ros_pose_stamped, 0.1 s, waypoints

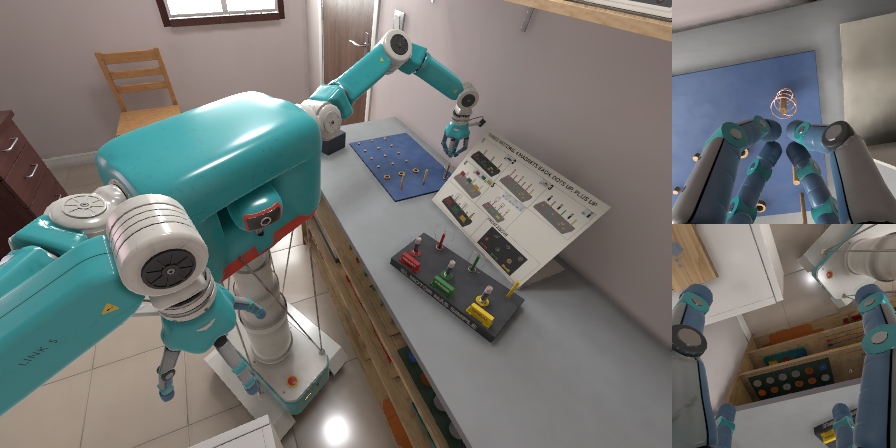R 339 -248 324, 0 0 -100, 0 100 0, 126, tips 0 -73 123, 72 0 123, 0 72 123, -72 0 123. L 247 770 132, 4 7 -100, 99 12 5, 11, tips 0 12 123, 12 0 123, 0 -12 123, -12 0 123. Base. Camera 577 -288 745, -46 55 -70, 76 65 2
right_pose: {position: {x: 0.3386, y: -0.2481, z: 0.3243}, orientation: {x: 0.000, y: -1.000, z: 0.000, w: 0.001}}
right_gripper: {position: 0.1261}
right_thumb: {thumb_x: 0.0000, thumb_y: -0.0726, thumb_z: 0.1232}
right_index: {index_x: 0.0724, index_y: 0.0000, index_z: 0.1233}
right_middle: {middle_x: 0.0000, middle_y: 0.0724, middle_z: 0.1233}
right_ring: {ring_x: -0.0724, ring_y: 0.0000, ring_z: 0.1233}
left_pose: {position: {x: 0.2469, y: 0.7700, z: 0.1317}, orientation: {x: -0.663, y: -0.747, z: -0.039, w: 0.007}}
left_gripper: {position: 0.0106}
left_thumb: {thumb_x: 0.0000, thumb_y: 0.0122, thumb_z: 0.1234}
left_index: {index_x: 0.0121, index_y: 0.0000, index_z: 0.1231}
left_middle: {middle_x: 0.0000, middle_y: -0.0118, middle_z: 0.1233}
left_ring: {ring_x: -0.0119, ring_y: 0.0000, ring_z: 0.1231}
base: {forward: 0.0000, left: 0.0000, turn_left: 0.000}

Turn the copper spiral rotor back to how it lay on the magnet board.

right_pose: {position: {x: 0.3391, y: -0.2482, z: 0.3242}, orientation: {x: 0.000, y: -1.000, z: 0.000, w: 0.001}}
right_index: {index_x: 0.0723, index_y: 0.0000, index_z: 0.1233}
right_ring: {ring_x: -0.0723, ring_y: 0.0000, ring_z: 0.1233}
left_pose: {position: {x: 0.2484, y: 0.7728, z: 0.1331}, orientation: {x: -0.670, y: -0.741, z: -0.040, w: 0.009}}
left_gripper: {position: 0.0111}
left_thumb: {thumb_x: 0.0000, thumb_y: 0.0127, thumb_z: 0.1234}
left_index: {index_x: 0.0122, index_y: 0.0000, index_z: 0.1231}
left_middle: {middle_x: 0.0000, middle_y: -0.0119, middle_z: 0.1233}
left_ring: {ring_x: -0.0120, ring_y: 0.0000, ring_z: 0.1231}
base: {forward: -0.0003, left: 0.0000, turn_left: 0.001}
